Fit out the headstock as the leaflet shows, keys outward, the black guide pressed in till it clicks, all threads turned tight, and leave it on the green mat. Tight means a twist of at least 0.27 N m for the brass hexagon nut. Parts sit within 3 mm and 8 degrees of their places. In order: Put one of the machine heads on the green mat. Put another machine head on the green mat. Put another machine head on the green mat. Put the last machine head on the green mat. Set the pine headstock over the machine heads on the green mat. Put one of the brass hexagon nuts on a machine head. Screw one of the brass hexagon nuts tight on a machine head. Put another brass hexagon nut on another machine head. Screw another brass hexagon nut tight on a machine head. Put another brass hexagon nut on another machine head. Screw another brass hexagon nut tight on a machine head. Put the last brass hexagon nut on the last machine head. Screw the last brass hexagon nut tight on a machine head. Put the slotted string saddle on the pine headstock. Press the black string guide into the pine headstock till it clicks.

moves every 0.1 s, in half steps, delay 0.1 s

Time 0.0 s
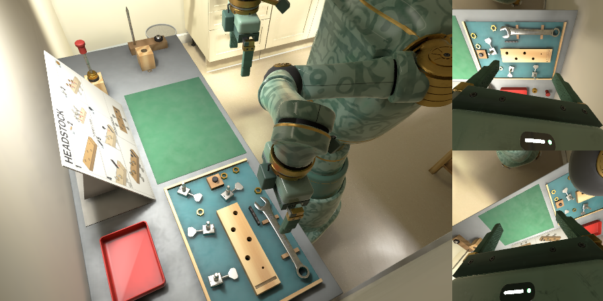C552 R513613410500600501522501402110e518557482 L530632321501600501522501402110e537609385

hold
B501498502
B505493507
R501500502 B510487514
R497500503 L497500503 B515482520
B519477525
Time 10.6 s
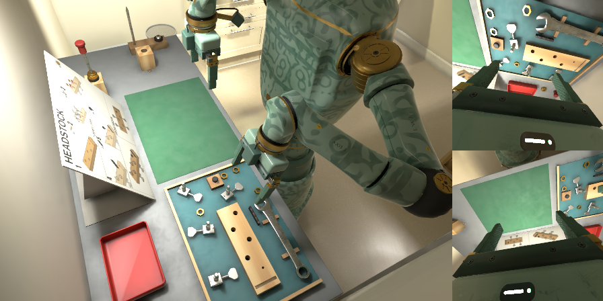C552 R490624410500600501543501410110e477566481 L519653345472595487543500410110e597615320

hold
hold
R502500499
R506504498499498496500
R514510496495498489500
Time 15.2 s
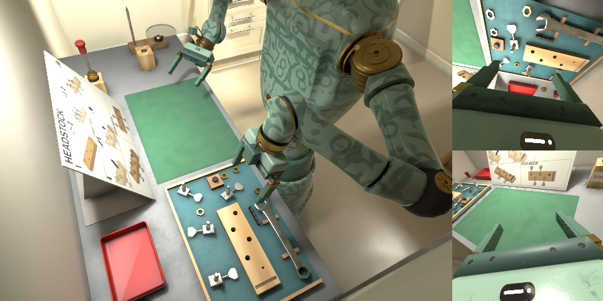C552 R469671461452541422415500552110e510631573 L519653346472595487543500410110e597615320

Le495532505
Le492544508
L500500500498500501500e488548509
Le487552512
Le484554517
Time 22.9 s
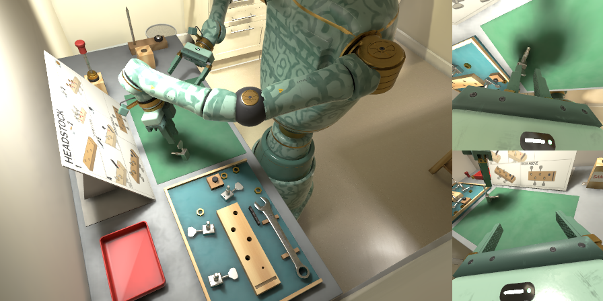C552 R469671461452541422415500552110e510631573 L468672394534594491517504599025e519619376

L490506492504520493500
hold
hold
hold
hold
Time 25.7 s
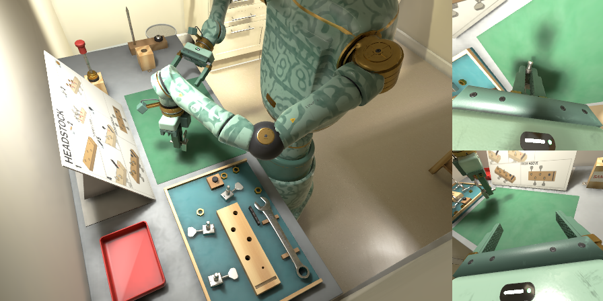C552 R469671461453541422415500552110e510631573 L470679394500599488520511597011e530634361

L496496518502492547500
L497496519502494547500
L497494519502494547500
L498494517504494547500
L498494517504494547500
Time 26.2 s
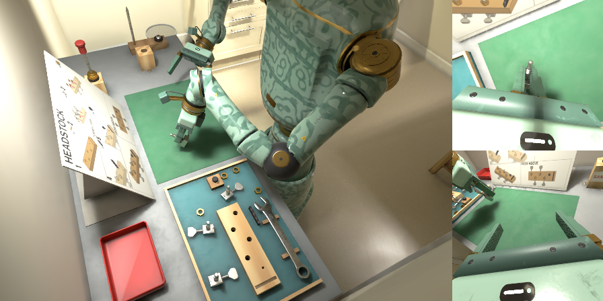C552 R469671461453541422415500552110e510631573 L469678399459590488507516598011e541644355

L498494517504494547500
L498492517506494546500
L499490519507496548500
L501488518507496548500
L501488518507496548500
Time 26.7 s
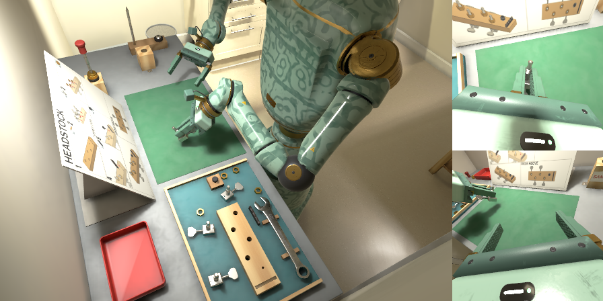C552 R469671461453541422415500552110e510631573 L469677404426566489495511599011e552653352

L500490516507498548500
L502494516506498546500
L504502515507500542500
L503520510505500528500
L501536504501500512500
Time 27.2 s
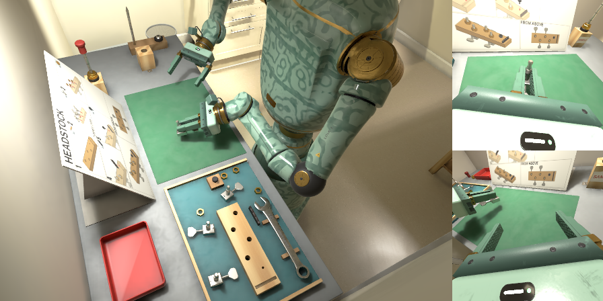C552 R469671461453541422415500552110e510631573 L469675408407535490490502599011e561660353

L501528502
hold
L502500499500500500500
hold
hold
hold
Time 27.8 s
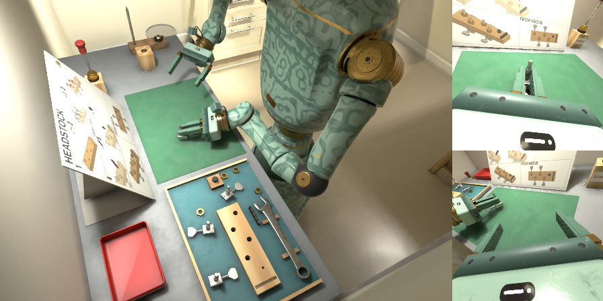C552 R469671461452541422415500552110e510631573 L469680409404527491490500600011e563662354

hold
L500500500
L500504500
L500506500
L500506500
L502506499
L502506499
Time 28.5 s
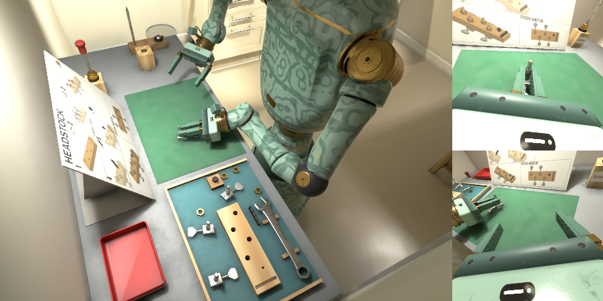C552 R469671461452541422415500552110e510631573 L469681409404527491490500600011e563662354

L500498500
L500498500
hold
hold
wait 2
L502500499500500500515
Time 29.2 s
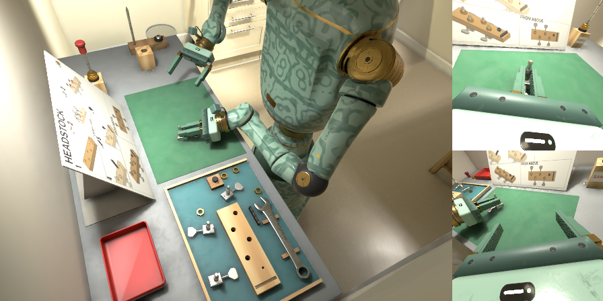C552 R469671461452541422415500552110e510631573 L469681409404527491490500600011e563662354

hold
hold
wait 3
L500498500
L501478502
L501452502
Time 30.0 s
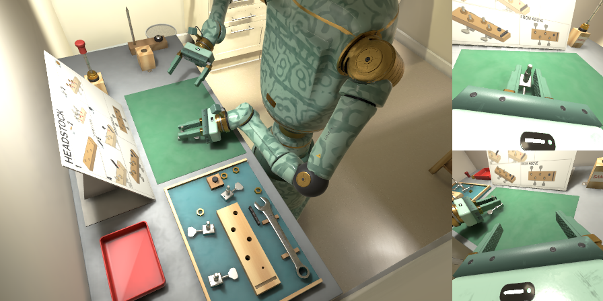C552 R469671461452541422415500552110e510631573 L469682409404527491490500600026e563662354

L502436499500500494500
L501430498502500485500
L502454499502500470500
L504486501503500458500
L507504502505498451500
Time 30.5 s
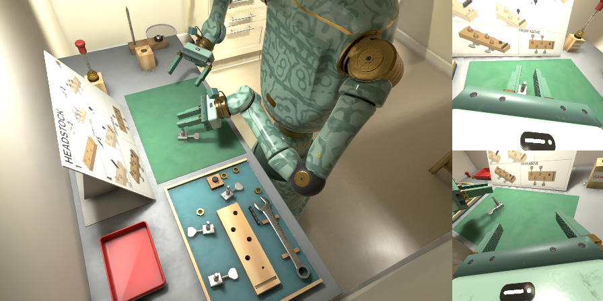C552 R469671461452541422415500552110e510631573 L470668409408538491490500600026e559659353

L509508502505498449500
L509506502507498448500
L509506502511496447500e453486531
L509506502522480453500e457490539
L507504502533458460500e464496545
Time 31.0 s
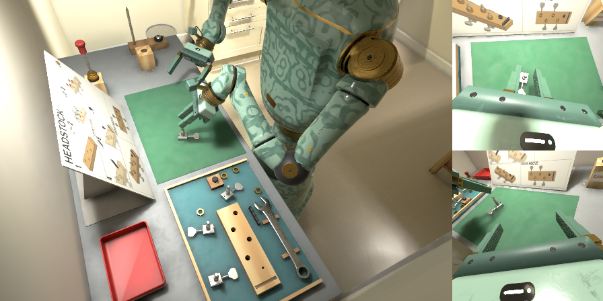C552 R469671461452541422415500552110e510631573 L471669409434575494488498599026e549657360

L503506503538442465500
L501506502538432471500
L500506500536426472500
L500504500532424473500e462460498
L500502500526422472500e456436475
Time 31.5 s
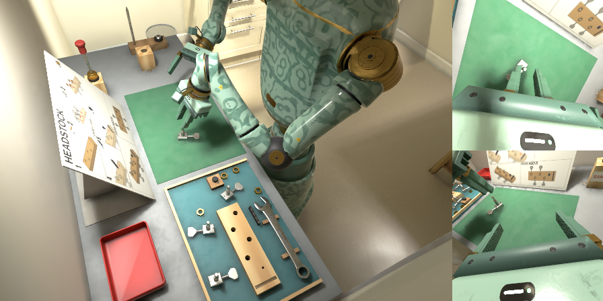C552 R469671461452541422415500552110e510631572 L472671409464593496438479575026e540655371

L501502496523418471500e457428472
L501502498519420470500
L501500498513422472500
L502500499508438477500
L500500500504456484500
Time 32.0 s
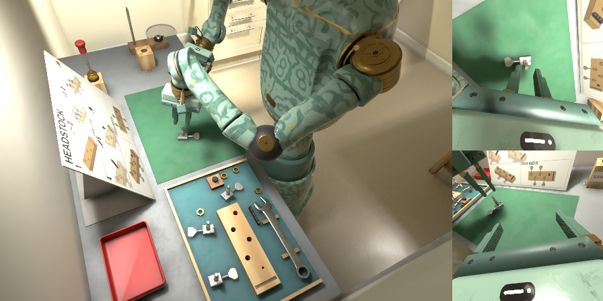C552 R469671461452541422415500552110e510631573 L472672409492600499401492511026e530639367

L500500500502476491500
L502498499501490498500
hold
hold
hold
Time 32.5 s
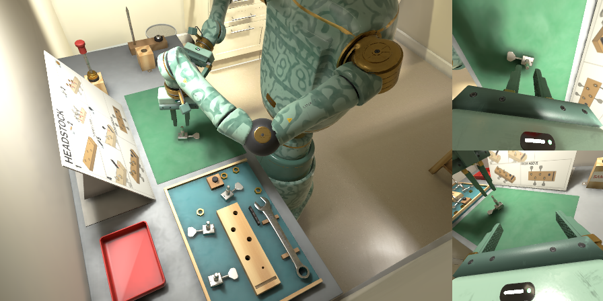C552 R469671461452541422415500552110e510631573 L472672409499600500401499489026e528635366

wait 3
L502500499
hold
hold
L501522502
L501544504500498500500e510536516
L501554504e515542519
L502548501e515536517
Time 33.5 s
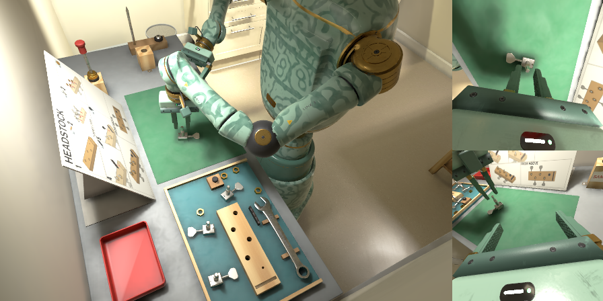C552 R469671461452541422415500552110e510631573 L472677409500600500401500489026e529639368

L502532499500500500500
L500516500500500500474
L500504500
hold
hold
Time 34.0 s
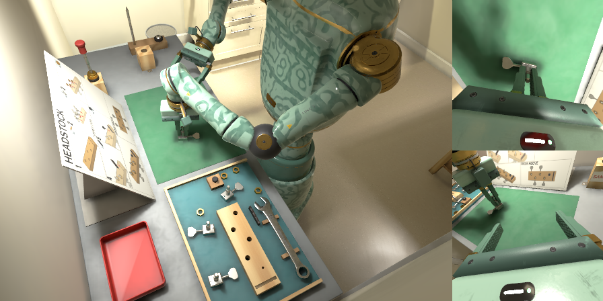C552 R469671461452541422415500552110e510631573 L472684410500600500401500489011e531644370

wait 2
L502498499
L507480502500506500500
L514464505500518500500
L528466513500540500500
L545482521499562498500
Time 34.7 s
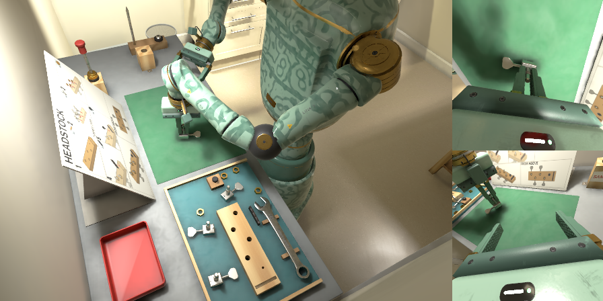C552 R469671461453541422415500552110e510631572 L474681410499600500400499494011e531642369

L554494525499572498500e511502480
L552504523499570498500e512508484
L537516515499550498500
L521526509501528498500
L507520504502512499500
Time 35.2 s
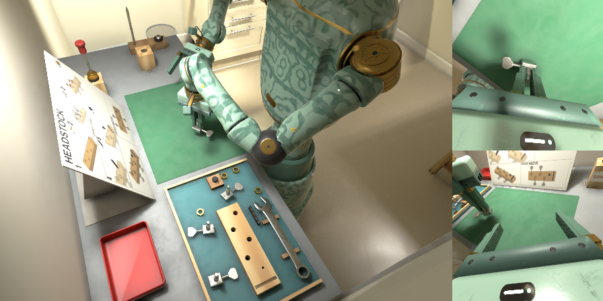C552 R469671461452541422415500552110e510631573 L485680415499600500412500548011e534644365

L502506501
hold
hold
L502506501500498500500
L502514501500496500500
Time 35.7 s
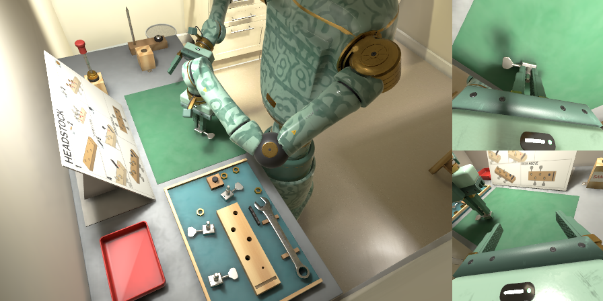C552 R469671461452541422415500552110e510631573 L486682416500600500415499552011e535647366

L502514501
L502508501500500500513
hold
hold
hold
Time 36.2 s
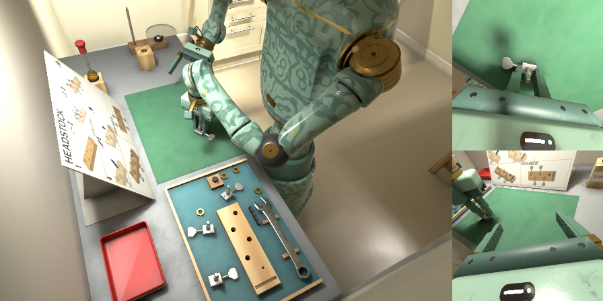C552 R469671461452541422415500552110e510631573 L486685416500600500414500551024e536648366

L501500502
L501478502
L501452496500498500500
L504440468500492500503
L508444438500484500500
L513464408499478498500e529470432
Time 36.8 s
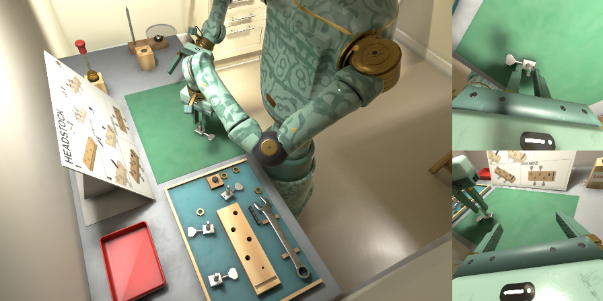C552 R469671461452541422415500552110e510631573 L487678415499600500414499550025e534641362

L514484389499474498500e547488429
L515494380499472498500e556492431
L516494382500472500500e558492437
L514494382500472500500e560492445
L514496382499474498500e557492451
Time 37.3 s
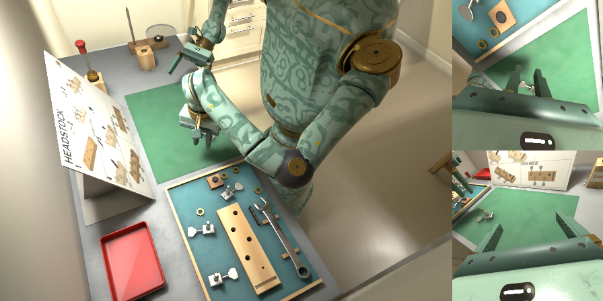C552 R469671461453541422415500552110e510631573 L490672386500600500404500528027e546637344

L513496380498472499500e555490456
L514496382498472501500e552490463
L515496384498472501500e547490469
L516496384500472500500e543490474
L515496384500474500500e536492480
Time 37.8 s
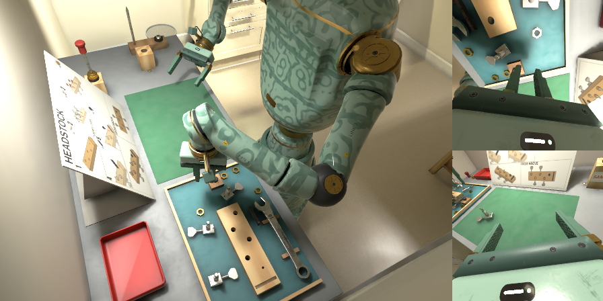C552 R469671461453541422415500552110e510631573 L493671357500600500400500505027e560634333

L513494393498476501500e527492485
L511496416498480501500
L508498444498486501500
L503498472
L502498491
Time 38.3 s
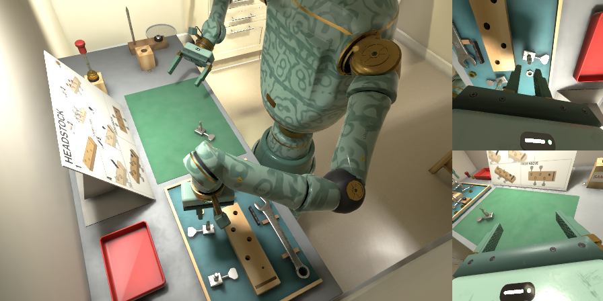C552 R469671461452541422415500552110e510631573 L496670331500600500401500484027e567633329

hold
hold
L499522498500502500500
L499544496502506499500
L499554498
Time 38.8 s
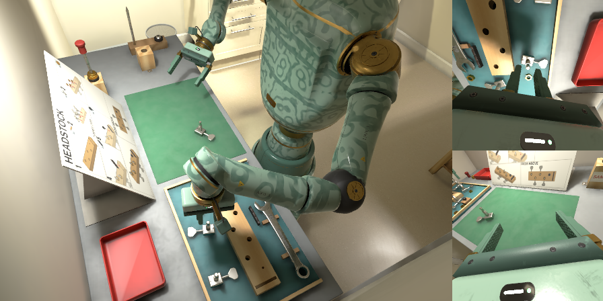C552 R469671461452541422415500552110e510631573 L496673328500600500401500483027e567633329

L500552500
L501534502
L501516502498500501473
L500504500
hold
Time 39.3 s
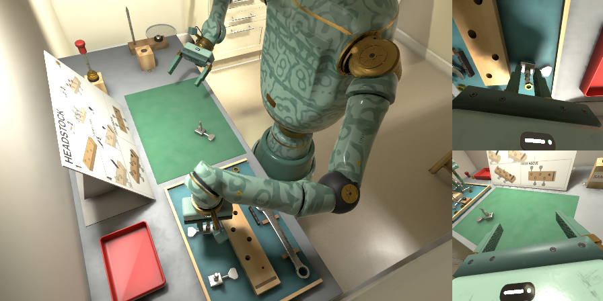C552 R469671461452541422415500552110e510631573 L496682328500600500401500485012e567639332

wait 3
L502496501
L502474501
L500444500
L499416504500502500500
L496404516502504499500
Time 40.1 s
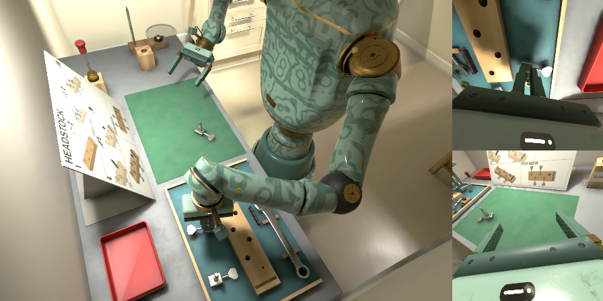C552 R469671461452541422415500552110e510631573 L496677328500600500401500485011e567636331

L487426551502512499500
L476460589500522500500e461482510
L470486612499528498500e452500523
L469496616501528498500e446504529
L471498615502528499500
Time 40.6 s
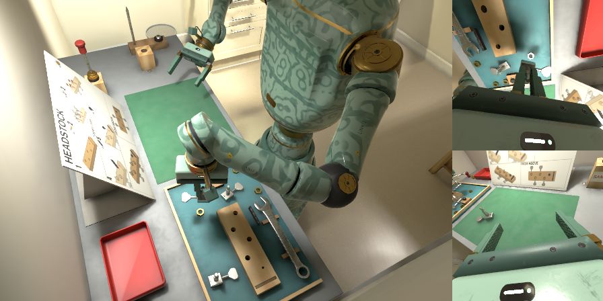C552 R469671461452541422415500552110e510631573 L492662345500600499400500499011e560628331

L471498615501528502500
L469498618501528502500
L469498618500528500500
L469498616502528499500
L471500615502528499500
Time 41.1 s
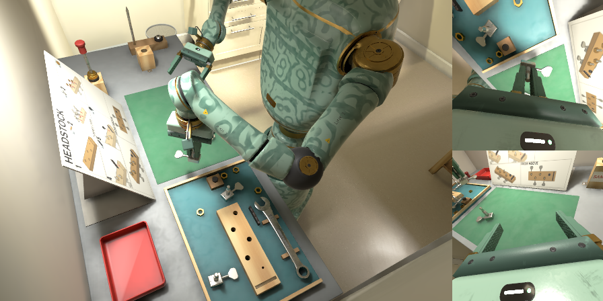C552 R469671461452541422415500552110e510631573 L484662375500600499403501525011e544628341

L471500615501528502500
L470502614501528502500
L475522600501524502500
L481546576501518502500
L491566542502510501500
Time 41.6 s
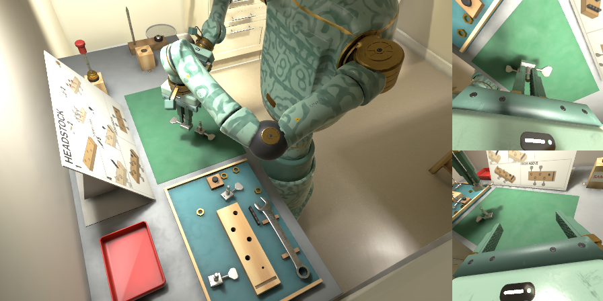C552 R469671461452541422415500552110e510631573 L477663403501600500411501546011e529628360

L498572515e515564531
L500568500e520558521
L501554498498500501500e517544516
L501532498e510524508
L501510498500500500500
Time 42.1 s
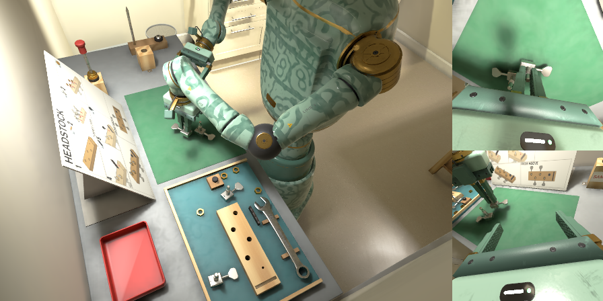C552 R469671461452541422415500552110e510631573 L475681411500600500414500552011e531642368

hold
hold
L504506501
L505510503500502500500
L504510501
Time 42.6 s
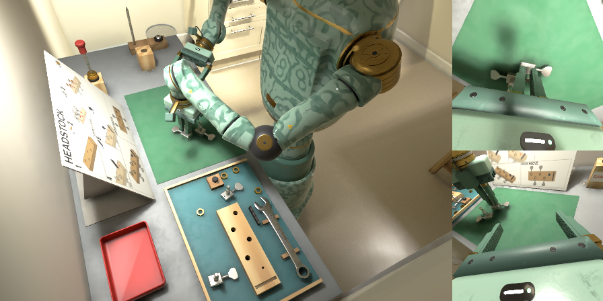C552 R469671461452541422415500552110e510631573 L475683411500600500415500552011e532643368

L502506501500500500513
hold
hold
hold
L502494499
L502472499
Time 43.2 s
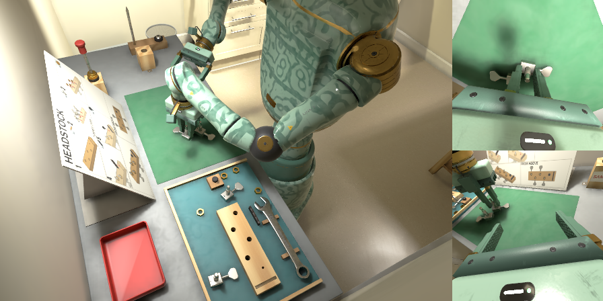C552 R469671461452541422415500552110e510631573 L476684411501600500415501552024e532644369

L502448493500500500503
L508440467500494500500
L516448436500486500500
L523468407500480500500e535480429
L528488389500476500500e551494426
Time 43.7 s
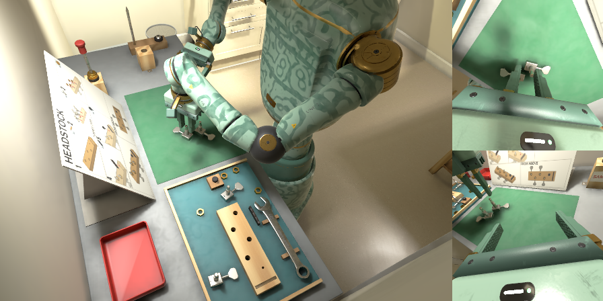C552 R469671461453541422415500552110e510631573 L477673404500600500412500548027e532636360

L531498382499474498500e559498428
L530498380499474498500
L529498383500474500500
L529500383500474500500
L530498380500474500500e560496455
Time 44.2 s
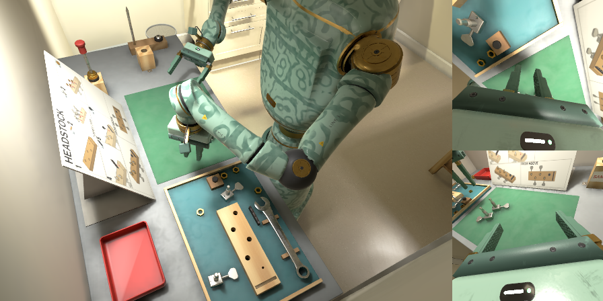C552 R469671461453541422415500552110e510631573 L484671374500600500404500527027e547635342

L531498382500474500500e556496462
L531500382499474498500e551494468
L529498383499474498500e546492471
L528498381500474500500e541492476
L529498383498474501500e536492480
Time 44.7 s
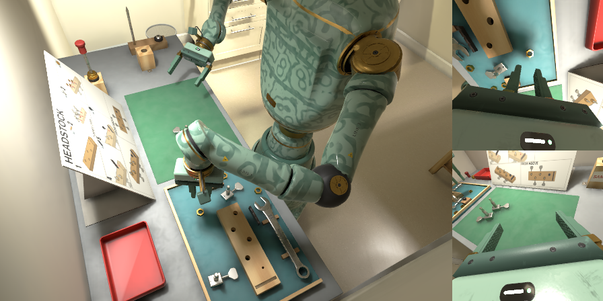C552 R469671461453541422415500552110e510631573 L492671342500600501400500503027e561633332

L529496383498474501500
L529498383498474501500
L527496385498474501500
L525498394498476501500
L521498416498482501500
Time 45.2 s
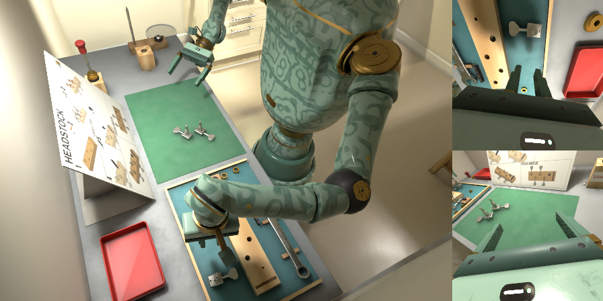C552 R469671461452541422415500552110e510631573 L499671311500600501402500480027e568630328

L514498443498488501500
L506498469498494501500
L502498491498498501500
hold
hold
